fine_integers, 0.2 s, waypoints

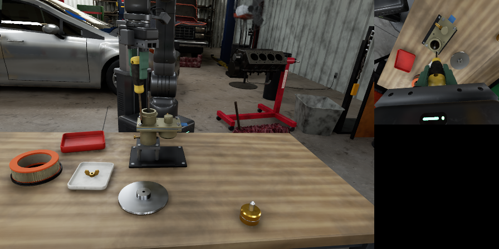R 318 -374 286, 0 1 -100, 100 -5 0, 32. Base. Camera 863 -846 439, -56 73 -39, 77 63 7
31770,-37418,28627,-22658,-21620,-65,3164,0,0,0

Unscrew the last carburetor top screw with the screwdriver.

31894,-37466,28479,-17019,-26364,31,2183,13,10,1
